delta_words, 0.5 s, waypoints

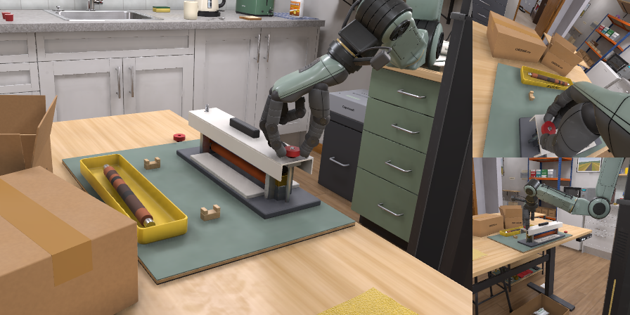R 116 294 832, -1 100 -1, -99 0 10, 20, tips 20 36 148, 31 76 149, 8 75 149, -14 52 67. Base. Camera 421, 2 36 93, 100 -5 0

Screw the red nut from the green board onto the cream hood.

R up 1 away 1 cw 32 tipright 1 close 13t500501500i500501500m500501500r500500500
